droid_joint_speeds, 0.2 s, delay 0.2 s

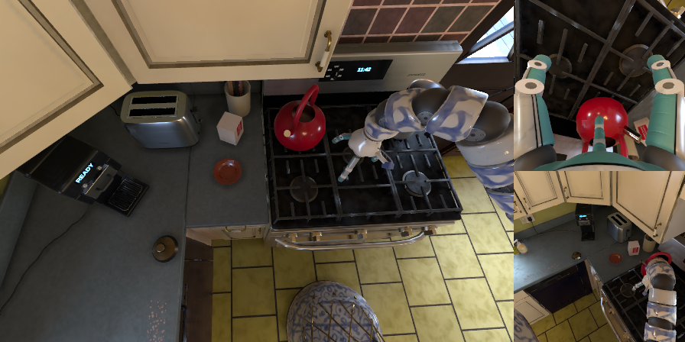R joints 23 37 -33 5 22 -39 -38, 734 176 1113, 0 0 -100, 0 100 0, 142, tips 0 -82 147, 71 41 147, -71 41 147. Torso joints 518. Camera 412 494 1775, 38 0 -92, 0 -100 1

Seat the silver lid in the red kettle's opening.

[-0.02, -0.01, 0.02, 0.01, -0.02, -0.02, 0.00, 0.00, 0.000, 0.000, 0.000, 0.000, 0.000, 0.000, 0.000, 0.000, 0.000, -0.054]
